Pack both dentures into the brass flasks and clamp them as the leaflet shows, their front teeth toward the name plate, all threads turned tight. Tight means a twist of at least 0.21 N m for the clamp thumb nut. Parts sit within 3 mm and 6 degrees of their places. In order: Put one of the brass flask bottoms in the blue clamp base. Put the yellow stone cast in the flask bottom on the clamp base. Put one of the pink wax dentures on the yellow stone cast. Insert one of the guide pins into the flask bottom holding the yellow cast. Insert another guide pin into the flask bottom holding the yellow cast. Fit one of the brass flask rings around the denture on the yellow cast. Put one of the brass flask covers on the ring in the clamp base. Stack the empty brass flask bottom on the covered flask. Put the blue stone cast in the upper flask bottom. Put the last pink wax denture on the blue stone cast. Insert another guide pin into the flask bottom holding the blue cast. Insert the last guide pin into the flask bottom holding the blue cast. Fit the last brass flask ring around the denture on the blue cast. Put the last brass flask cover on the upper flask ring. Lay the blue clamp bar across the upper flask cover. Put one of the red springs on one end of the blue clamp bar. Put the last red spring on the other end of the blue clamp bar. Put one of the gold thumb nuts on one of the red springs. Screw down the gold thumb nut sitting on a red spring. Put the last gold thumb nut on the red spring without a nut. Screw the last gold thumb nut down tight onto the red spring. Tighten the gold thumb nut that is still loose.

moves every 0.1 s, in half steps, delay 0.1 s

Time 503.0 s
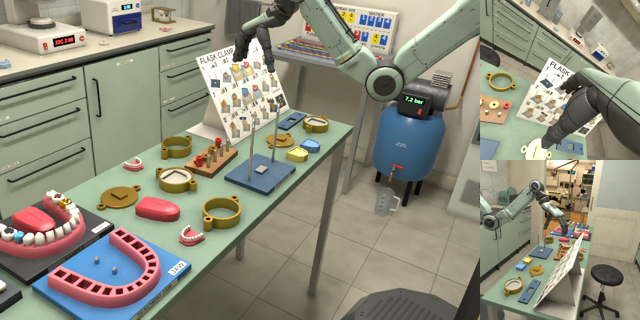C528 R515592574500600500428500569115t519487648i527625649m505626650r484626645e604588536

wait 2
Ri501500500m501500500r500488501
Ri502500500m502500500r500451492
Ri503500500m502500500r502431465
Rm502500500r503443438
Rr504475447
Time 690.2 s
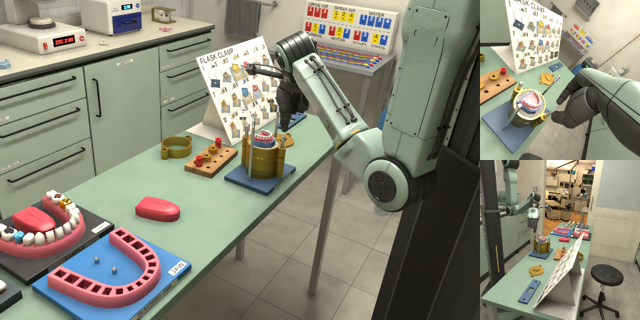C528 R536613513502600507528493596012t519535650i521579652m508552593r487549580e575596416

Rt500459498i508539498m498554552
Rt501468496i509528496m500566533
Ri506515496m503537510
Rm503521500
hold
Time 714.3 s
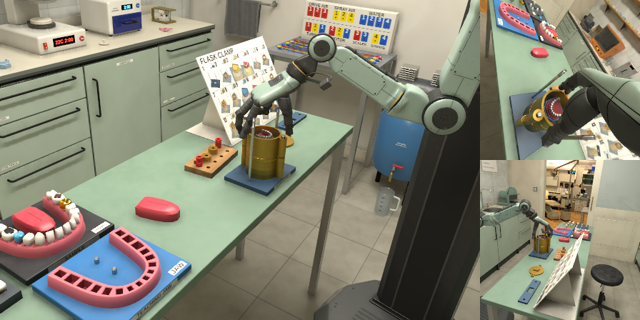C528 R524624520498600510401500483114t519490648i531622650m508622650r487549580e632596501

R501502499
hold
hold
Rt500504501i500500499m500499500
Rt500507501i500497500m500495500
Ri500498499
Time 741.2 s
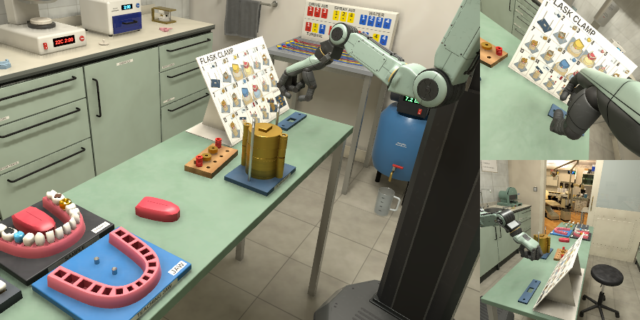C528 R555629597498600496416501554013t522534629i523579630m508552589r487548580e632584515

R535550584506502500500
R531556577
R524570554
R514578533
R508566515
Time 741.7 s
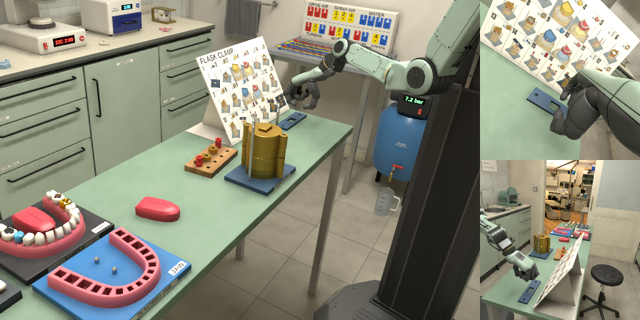C528 R563645616497600498416499555013t522534629i523579630m508552589r487548580e629581527

R501542504
R499520499
R500506497
hold
hold
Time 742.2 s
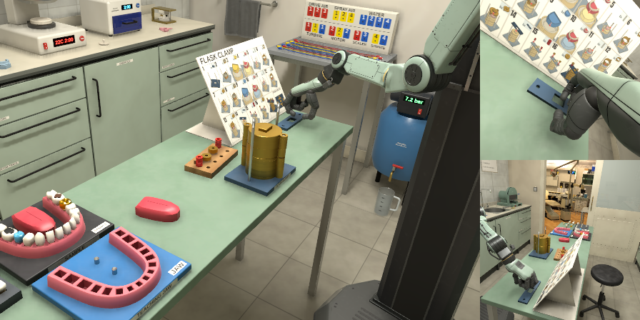C528 R563653618498600499416499555013t522534629i523579630m508552589r487548580e629580530

hold
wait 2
R497512500
R494522500501498501500
R496524501
R499520501
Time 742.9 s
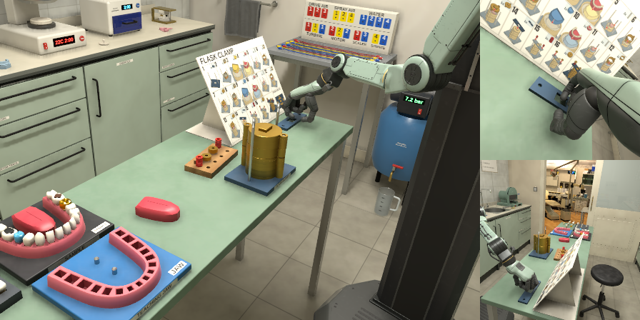C528 R563657617497600499416498554013t522534629i523579630m508552589r487548580e628580530

R504514499
R509508495
R513504491
R516504488
R518504487i500498500
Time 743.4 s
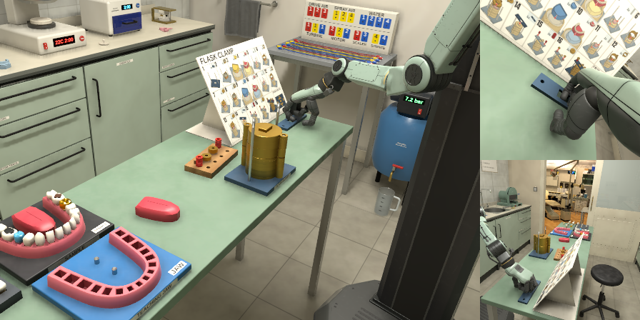C528 R564659617497600500416497554014t522534629i523581631m508552589r487548580e629580530

R518504487
hold
Ri500496500
hold
hold
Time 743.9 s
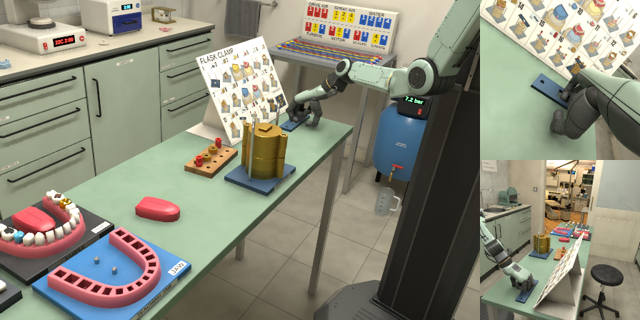C528 R567659615497600500416497554013t522533629i523580631m508552589r487548580e631581527

Ri500498499
Ri500498499
hold
hold
R501496499
R501488499
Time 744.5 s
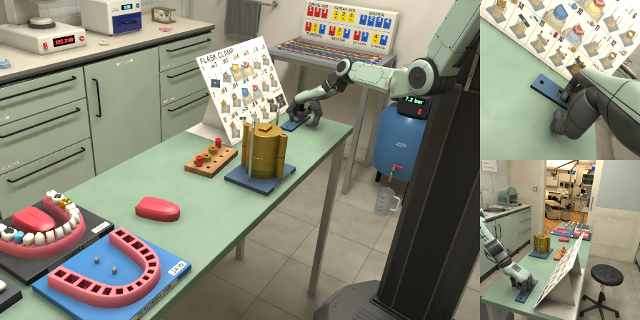C528 R567659615496600500416497554012t522534629i523578630m508552589r487548580e631581527

R500484500
R499484499i500501500
R499490499
hold
hold
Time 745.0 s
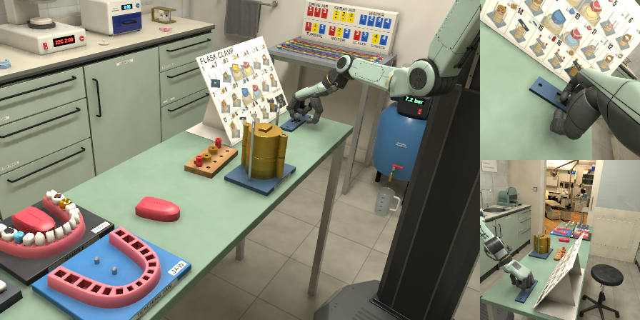C528 R567656615497600499416498554013t522534629i523578630m508552589r486548580e631581526

R490496509t500498500i500502501
R479492516t500495500i499506500
R476492516t500492501i499509500
R478492512t499490502i498510501
R487494506t499492503i499507503
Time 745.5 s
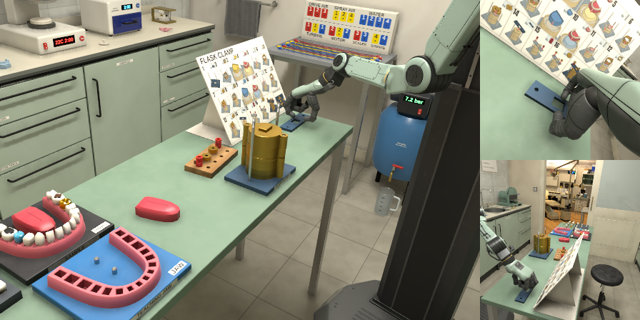C528 R564655617497600499416498554018t522530629i523583630m508552589r487548580e629580529

Ri499504503
R500500500
hold
hold
hold
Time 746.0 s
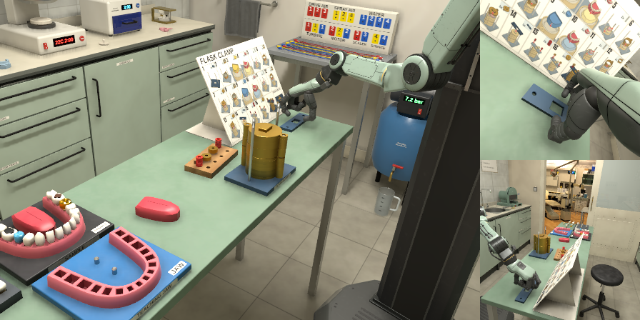C528 R561654618497600499416498554032t521521632i521592634m508552589r487548580e628580531

hold
hold
hold
R499514501
R497528503497498500500
R499528501
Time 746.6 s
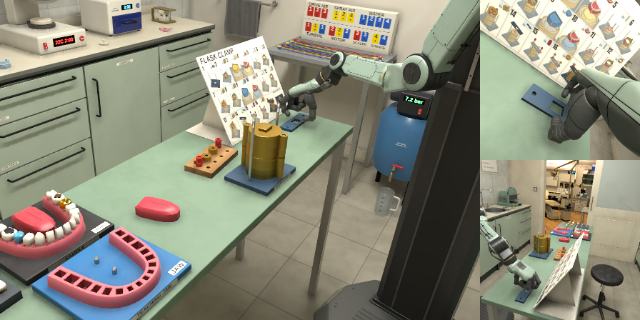C528 R561655618497600499416498554032t521521632i521592634m508552589r487548580e628579531

R501522501500500500500
R500512500
Rt499500500
hold
Rt499500501
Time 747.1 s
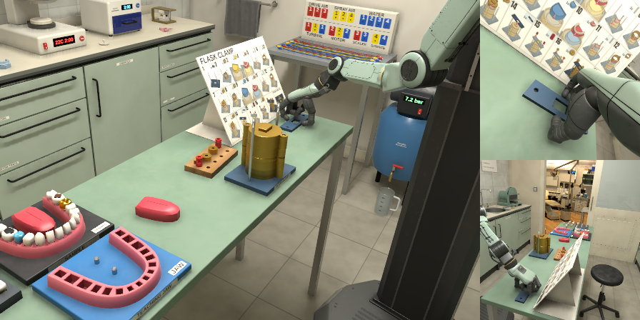C528 R561659619497600499416498554032t521521631i521591633m508552589r487548580e627578534

Rt500502497i500499497
Rt501505497i501496497
Ri501495498
Rt501500501i501496500
Rt500501501i500497499
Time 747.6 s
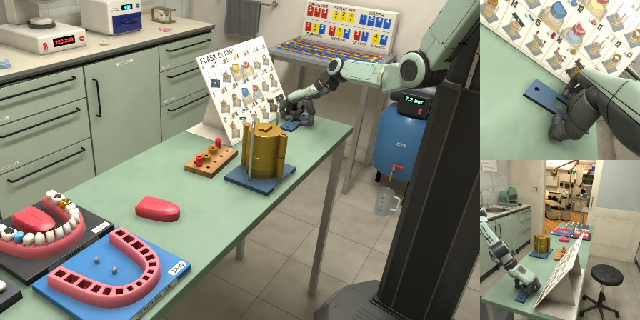C528 R561660619497600498416498554027t522524629i522588630m508552589r487548580e627578533

Rt500508499i501491497m500500497r500500497
Rt501515497i502485494m500500496r500500496
Rt502517496i503484494m500500496
Rt502518494i503482494m500500496r500500497
Rm500500496r500500497
Rt502518494m500500496r500500497
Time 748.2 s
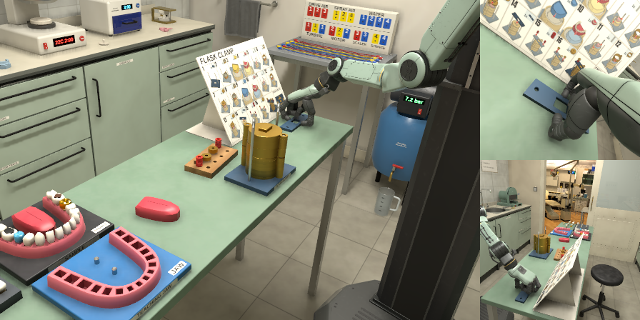C528 R561660619497600498416499554025t522525629i523586630m508552584r487548575e627578534

Rm500500496r500501497
Rm500500496r500501497
R500500500
R500494500m500501497r500501497
R500486500
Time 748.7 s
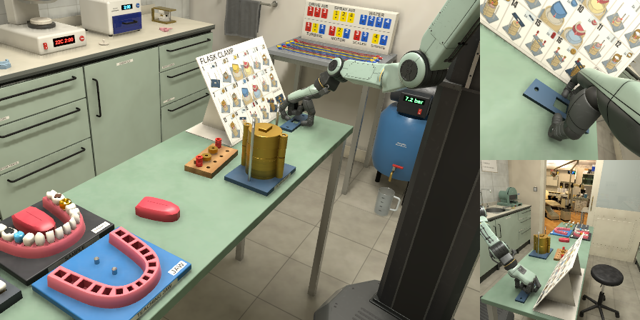C528 R561660619497600498416498553025t522525629i522586630m508552578r487549571e627578533

R500480500
R500478503m500501500r500502499
R500484500
hold
hold
